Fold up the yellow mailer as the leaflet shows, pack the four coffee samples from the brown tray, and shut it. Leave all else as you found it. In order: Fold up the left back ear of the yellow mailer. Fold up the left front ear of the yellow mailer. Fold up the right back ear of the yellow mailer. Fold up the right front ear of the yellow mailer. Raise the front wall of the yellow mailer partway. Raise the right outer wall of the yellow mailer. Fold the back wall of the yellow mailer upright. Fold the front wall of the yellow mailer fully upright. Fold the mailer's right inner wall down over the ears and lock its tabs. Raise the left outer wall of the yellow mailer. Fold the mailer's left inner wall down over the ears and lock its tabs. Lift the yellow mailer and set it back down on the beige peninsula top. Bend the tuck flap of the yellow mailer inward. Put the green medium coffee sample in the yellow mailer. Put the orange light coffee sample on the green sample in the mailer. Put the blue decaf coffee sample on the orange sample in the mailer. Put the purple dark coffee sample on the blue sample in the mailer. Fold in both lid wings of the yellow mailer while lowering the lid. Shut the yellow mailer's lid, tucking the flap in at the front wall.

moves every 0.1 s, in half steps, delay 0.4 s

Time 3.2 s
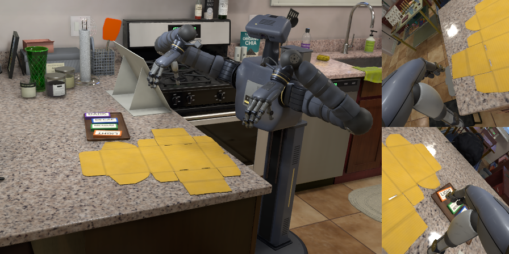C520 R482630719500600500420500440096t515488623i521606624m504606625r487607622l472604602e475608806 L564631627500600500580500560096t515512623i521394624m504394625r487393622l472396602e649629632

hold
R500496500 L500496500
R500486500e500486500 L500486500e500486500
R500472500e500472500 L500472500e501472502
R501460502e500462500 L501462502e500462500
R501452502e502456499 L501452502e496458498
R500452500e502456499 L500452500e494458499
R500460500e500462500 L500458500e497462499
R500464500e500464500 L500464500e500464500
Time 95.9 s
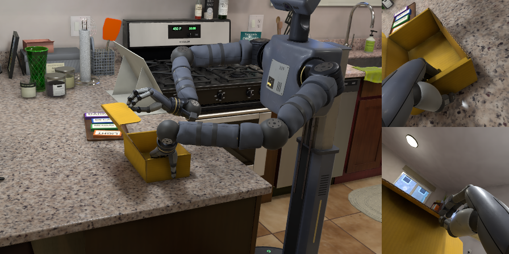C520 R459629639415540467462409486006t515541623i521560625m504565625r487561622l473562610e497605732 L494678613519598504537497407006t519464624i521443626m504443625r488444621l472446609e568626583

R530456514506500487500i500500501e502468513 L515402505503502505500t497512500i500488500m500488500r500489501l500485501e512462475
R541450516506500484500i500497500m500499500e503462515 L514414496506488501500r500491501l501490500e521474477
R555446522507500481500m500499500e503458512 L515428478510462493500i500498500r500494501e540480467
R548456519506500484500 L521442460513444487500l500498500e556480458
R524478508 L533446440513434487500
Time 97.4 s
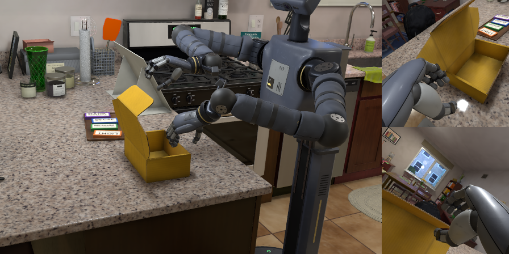C520 R476608646431567473438426476040t515519624i521574625m504574625r487575622l473577609e497585741 L504638593499589546600505492040t515480624i521426625m504426625r488426622l472423609e604613561

L453498457523430506500
L447500456523430506500
L455500465518446505500
R500500500 L476500482508474502500
hold
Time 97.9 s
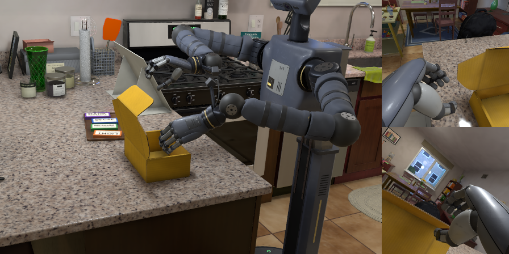C520 R476608646431567473438426476040t515519624i521574625m504574625r487575622l473577609e497585741 L493635581462577551584505555040t515480624i521426625m504426625r488426622l472423609e611611560

hold
hold
hold
hold
R499498503 L502500503
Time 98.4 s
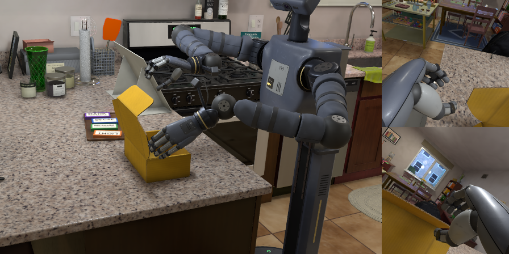C520 R475608646431567473438426476040t515519624i521574625m504574625r487575622l473577609e497585741 L485635575445571544563500578040t515480624i521426625m504426625r488426622l472423609e606614561

L504500502
hold
hold
hold
hold
Lt499503501i500496501m500498500
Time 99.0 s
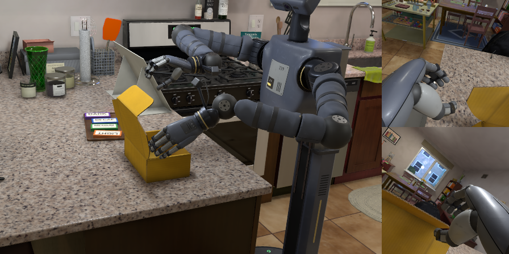C520 R476608646431567473438426476040t515519624i521574625m504574625r487575622l473577609e497585741 L485635575445571544563500578040t515480624i521426625m504426625r488426622l472423609e606614561

Lt499512502i501486502m500491501r500510496l501505499
Lt500523500i502479501m501480501r501527479l504524491
Lt500526498i503475498m502473500r502533459l506536473
Lt500520497i502482497m502477499r502522455l505529458
Lt500511498r501507467l502513462
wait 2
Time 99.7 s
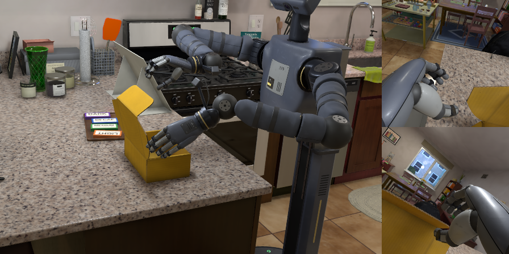C520 R476608646431567473438426476040t515519624i521574625m504574625r487575622l473577609e497585741 L485635575445571544563500578063t515492626i522412627m504417626r488439615l474432608e607614561

Lr500500498
Rt500497500i500504501m500502500r500499499 Ll500500498
Rt500488501i501512502m500509501r501490496l501495500
Rt500477500i502523501m501520501r502473480l504478493
Rt500476499i502523499m502527500r502468460l507463472
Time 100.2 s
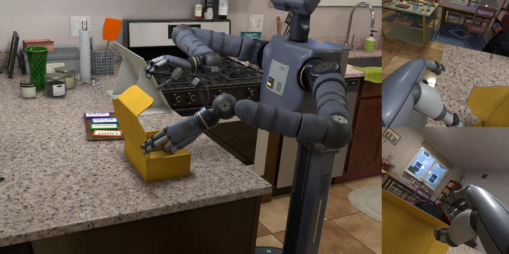C520 R476608646431567473438426476040t515519624i521574625m504574625r487575622l473577609e497585741 L485635575445571544563500578096t515512623i524394624m506394625r490460567l479461561e607614561

Rt500480498i502519497m502523499r501479455l504469456
Rr501492469l501487462
Rr501499488l500499479
hold
Rr500500496l501500497
Rr500500498
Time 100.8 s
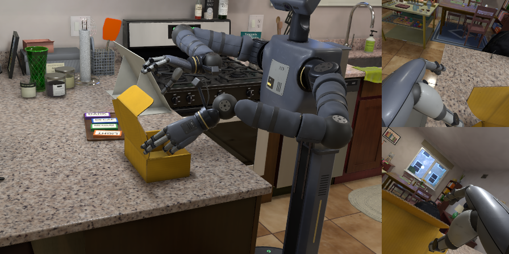C520 R476608646431567473438426476094t515493624i523601625m506602626r489541582l479539582e497585741 L485635575445571544563500578096t515512623i524394624m506394625r490460566l478461560e607614561

Rr500500498
Ri500498501m500499500r500500498 Lt500499500i500502501m500501500
R483514525493510497500t500508501i500488501m500491500 L486502512500494500500t500491501i500512501m500509500
R457538562485528491500t500511501i500486501m500488500 L465504527500488500500t500487502i500514501m500512500
R438554584478538485500t500512501i500488500m500489500e495544537 L463504531500488500500t500486501i500511500m500512500
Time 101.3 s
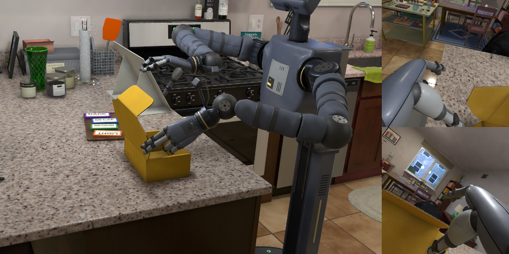C520 R476608646431567473438426476096t515488623i524606624m506607625r490540568l479539560e497585741 L485635575445571544563500578096t515512623i524394624m506394625r490460566l478461560e607614561

R431560588477540484500t500512500i500490500m500488500e497542543 L480502518i500510500m500512500
R436560585476542485500t500511500i500495500m500489500e498548537 Li500511500m500512500
R440558580474546486500t500505500i500496500m500495500e501550531 Li500511500m500512500
R439560578473550484500i500500499e503548522 Lt500498498i500509500m500511500
R434564579474550481500t500508500i500495500m500497499r500501499l500501499e504546521 Lt500491500m500505500
